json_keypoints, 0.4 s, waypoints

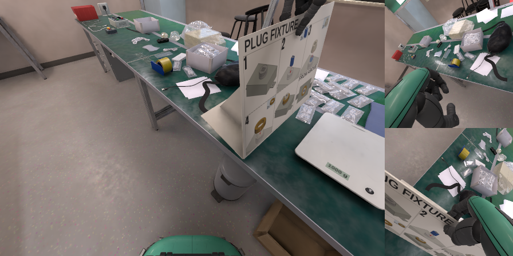R 572 -249 296, -22 -19 -96, 73 62 -29, 0, tips 14 47 122, 21 59 125, 6 58 124, -11 43 55, -22 42 51. L 507 132 469, 0 0 -100, -100 0 0, 11, tips 18 -28 107, 18 -65 107, 6 -43 74, -10 -40 66, -21 -39 60. Base. Head 0 35. Camera 192 0 389, 65 0 -76, 0 -100 0
{"right": {"points": [599.1, -226.0, 410.5, 565.2, -254.7, 298.6, 579.8, -242.3, 292.8], "thumb": [14.3, 47.1, 122.0], "index": [21.5, 58.7, 125.0], "middle": [6.3, 58.4, 124.0], "ring": [-10.6, 43.2, 55.4], "little": [-22.3, 41.9, 50.8]}, "left": {"points": [506.8, 132.0, 589.1, 490.9, 131.8, 469.1, 522.1, 131.8, 469.0], "thumb": [17.6, -28.2, 106.6], "index": [17.7, -65.2, 107.4], "middle": [6.2, -43.5, 74.3], "ring": [-9.9, -40.3, 66.1], "little": [-21.3, -38.9, 59.6]}, "base": [0.0, 0.0, 0.000], "head": [-0.001, 0.618]}

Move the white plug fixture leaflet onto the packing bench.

{"right": {"points": [603.2, -221.7, 329.0, 569.5, -250.1, 216.9, 584.2, -237.7, 211.1], "thumb": [23.3, 82.1, 98.5], "index": [19.9, 39.2, 116.2], "middle": [4.7, 39.3, 113.1], "ring": [-10.3, 42.9, 55.6], "little": [-21.8, 41.9, 50.8]}, "left": {"points": [506.1, 131.8, 589.5, 490.0, 131.7, 469.5, 521.7, 131.7, 469.4], "thumb": [17.7, -28.1, 106.6], "index": [17.6, -65.3, 107.4], "middle": [6.4, -43.5, 75.0], "ring": [-9.9, -40.5, 66.7], "little": [-20.7, -38.9, 60.1]}, "base": [0.0, -0.1, 0.000]}
